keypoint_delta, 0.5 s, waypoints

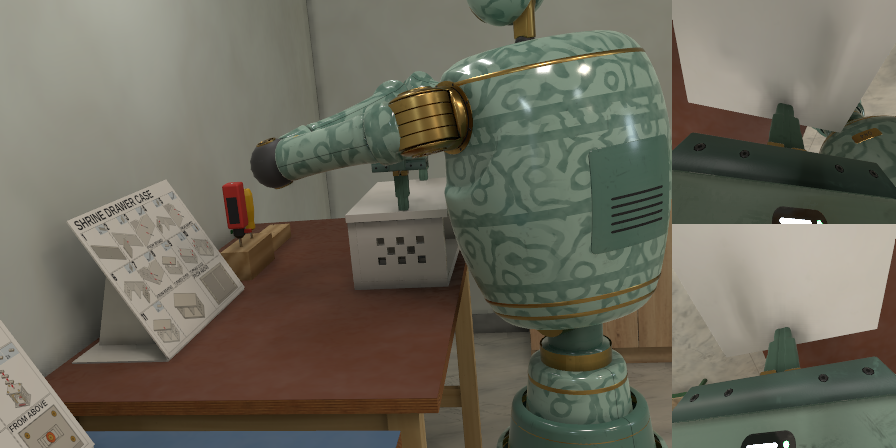R 183 316 1966, -2 100 1, -98 -2 21, 0. L 105 317 1628, -1 100 1, 97 1 -22, 0. Base. Camera 1297, -2 21 98, 99 11 0

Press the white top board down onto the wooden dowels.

R499520500506500497497500499 L500516501504501497495501499 B500500500
